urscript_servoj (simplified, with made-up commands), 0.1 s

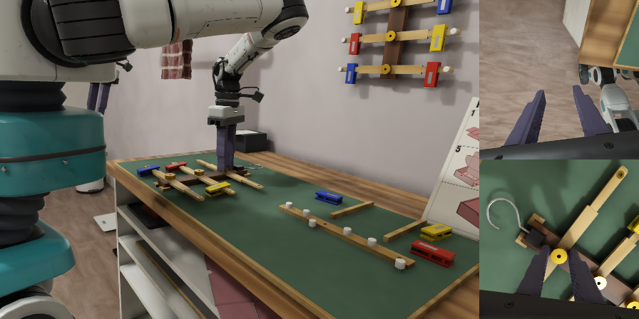R joints 103 18 -115 85 -75 70 139, 495 -76 47, 0 0 -100, -97 -23 0, 33. L joints 93 71 -86 99 99 -109 -148, 378 406 140, -24 -1 -97, 5 -100 0, 45. Torso joints 341. Base. Camera -180 -663 279, 76 61 -23, 63 -78 4
right: servoj([1.7906, 0.3112, -2.0136, 1.4890, -1.3171, 1.2216, 2.4200])
right: rq_move(190)
left: servoj([1.6247, 1.2456, -1.4951, 1.7229, 1.7363, -1.9069, -2.5859])
left: rq_move(165)
set_torso([0.341])
set_base([0.000, 0.000, 0.0000])

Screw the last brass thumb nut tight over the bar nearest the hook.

right: servoj([1.7633, 0.3230, -1.9737, 1.4878, -1.3487, 1.2502, 1.9457])
set_base([0.000, 0.000, 0.0003])
